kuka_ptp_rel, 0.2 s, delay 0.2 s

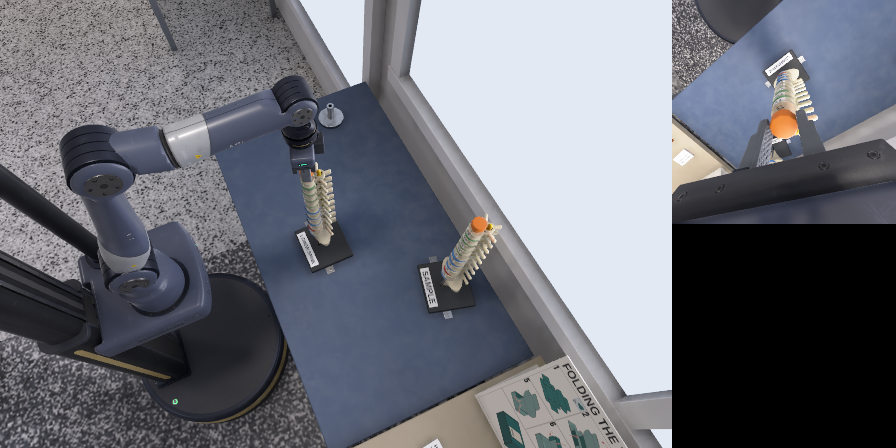R joints 0 22 66 0 91 -161, 507 1 452, 0 0 -100, 32 95 0, 31. Torso joints 535. Base. Camera 382 -516 1287, 14 40 -91, 92 -40 -3

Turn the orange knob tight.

PTP_REL {A1 0.05, A2 -0.07, A3 0.01, A4 0.01, A5 0.11, A6 11.39}
GRIP(0.2)
